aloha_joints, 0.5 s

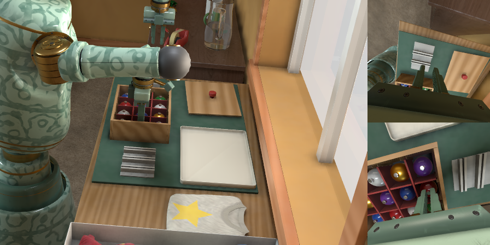R joints 114 29 -117 128 -117 80 91, 374 -106 837, 0 -1 -100, -29 -96 1, 10. L joints 121 48 -105 104 -111 104 -85, 510 239 958, 0 0 -100, 96 -28 0, 20. Torso joints 237. Base. Camera -31 -1631 1768, 29 81 -51, 95 -29 9
[2.108, 0.837, -1.831, 1.812, -1.935, 1.816, -1.487, 0.19, 1.990, 0.509, -2.039, 2.232, -2.050, 1.393, 1.591, 0.09, 0.237, 0.000, 0.000, 0.000]

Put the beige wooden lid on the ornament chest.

[2.108, 0.837, -1.831, 1.811, -1.935, 1.815, -1.487, 0.19, 1.980, 0.515, -2.042, 2.229, -2.057, 1.382, 1.591, 0.22, 0.237, 0.000, 0.000, 0.000]
